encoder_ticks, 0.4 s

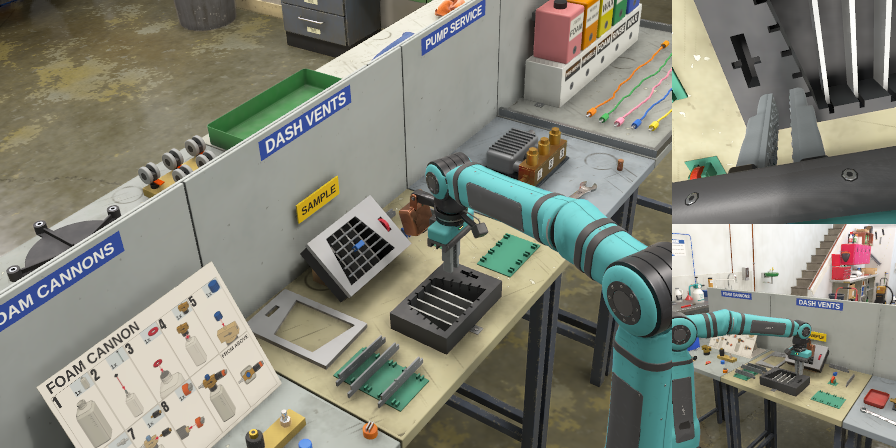R joints 10 -2 106 0 77 -24, 618 -96 76, -1 1 -100, -24 97 1, 11. Camera -452 914 1234, 68 -46 -58, -60 -79 -8
2161,2022,3252,2052,2921,1779,11

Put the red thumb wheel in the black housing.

2207,2118,3133,2050,2943,1733,11
